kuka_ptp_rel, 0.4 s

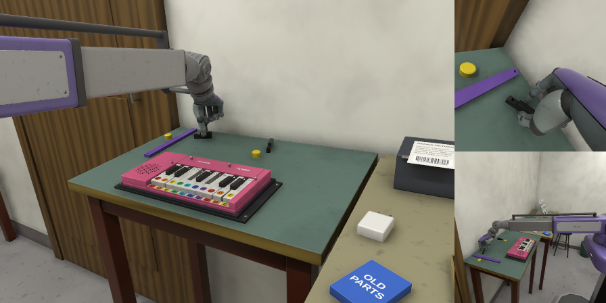R joints -1 82 275 13 -47 -21, 900 57 885, -1 0 -100, 96 28 -1, 4, tips 19 34 122, 21 69 123, 7 36 86, -9 32 78, -19 32 71. Torso joints 694. Base. Camera 31 -453 1214, 83 42 -37, 43 -90 -7

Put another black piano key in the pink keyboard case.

PTP_REL {A1 0.05, A2 -0.04, A3 -0.1, A4 0.04, A5 0.04, A6 -0.07}
GRIP(0.0)
SET_thumb({thumb_x 1.3, thumb_y 8.7, thumb_z -0.2})
SET_index({index_x 1.1, index_y -4.6, index_z -0.5})
